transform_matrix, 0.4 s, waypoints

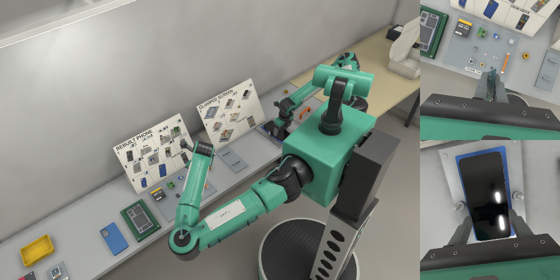R 446 -289 43, 16 -3 -99, -17 -99 0, 72. L 485 330 236, 41 0 -91, -1 -100 0, 11. Base. Camera -288 865 1357, 54 -45 -71, -71 -70 -9
right matrix: 0.973 -0.166 0.159 0.446 -0.164 -0.986 -0.029 -0.289 0.162 0.002 -0.987 0.043; gripper: 0.072
left matrix: 0.911 -0.010 0.412 0.485 -0.011 -1.000 0.000 0.330 0.412 -0.004 -0.911 0.236; gripper: 0.011
base: 0.000 0.000 0.000

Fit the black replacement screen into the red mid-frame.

right matrix: 0.973 -0.166 0.160 0.446 -0.164 -0.986 -0.029 -0.291 0.163 0.002 -0.987 0.039; gripper: 0.069
left matrix: 0.911 -0.010 0.411 0.485 -0.010 -1.000 -0.001 0.330 0.411 -0.003 -0.911 0.236; gripper: 0.010
